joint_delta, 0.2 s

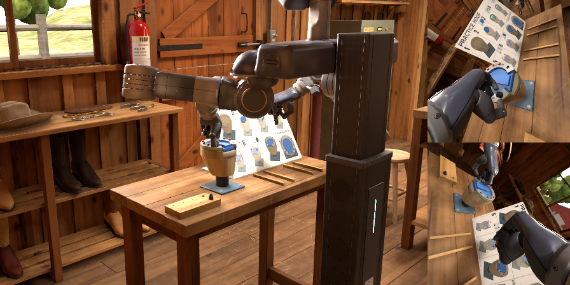R joints 89 46 -61 130 79 -90 -29, 369 -245 1018, 25 0 -97, 63 76 16, 0, tips 21 44 80, 17 48 125, 7 44 74, -10 40 66, -22 39 60. L joints 42 97 -100 116 74 -44 30, 410 39 965, -1 0 -100, -61 79 0, 12, tips 17 -27 106, 17 -66 108, 6 -43 74, -10 -40 66, -22 -39 59. Torso joints 577. Base. Camera -748 1137 1394, 71 -66 -25, -69 -73 -1

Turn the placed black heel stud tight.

R501499499500499500499500t500500500i500500500m500500500r500500500l500500500 L459490508542343377805501t500500500i500500500m500500500r500500500l500500500 B500500500
